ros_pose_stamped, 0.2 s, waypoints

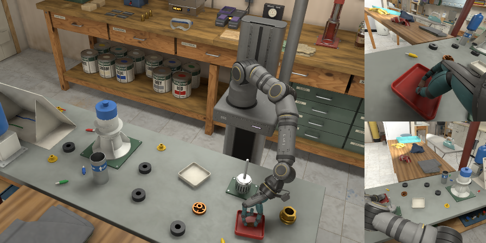R 626 233 17, 47 19 -86, 37 -93 0, 12, tips 12 23 104, 12 57 105, 6 38 53. Base. Camera 1410 324 1014, -73 -34 -60, -44 90 2
pose: {position: {x: 0.6263, y: 0.2327, z: 0.0168}, orientation: {x: -0.948, y: -0.182, z: -0.255, w: 0.049}}
gripper: {position: 0.0116}
thumb: {thumb_x: 0.0122, thumb_y: 0.0229, thumb_z: 0.1043}
index: {index_x: 0.0125, index_y: 0.0565, index_z: 0.1052}
middle: {middle_x: 0.0056, middle_y: 0.0377, middle_z: 0.0527}
base: {forward: 0.0000, left: 0.0000, turn_left: 0.000}

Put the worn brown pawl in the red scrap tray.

pose: {position: {x: 0.6258, y: 0.2325, z: 0.0227}, orientation: {x: -0.948, y: -0.184, z: -0.255, w: 0.049}}
gripper: {position: 0.0141}
thumb: {thumb_x: 0.0122, thumb_y: 0.0209, thumb_z: 0.1043}
index: {index_x: 0.0125, index_y: 0.0586, index_z: 0.1052}
middle: {middle_x: 0.0056, middle_y: 0.0377, middle_z: 0.0526}
base: {forward: 0.0000, left: -0.0001, turn_left: 0.000}
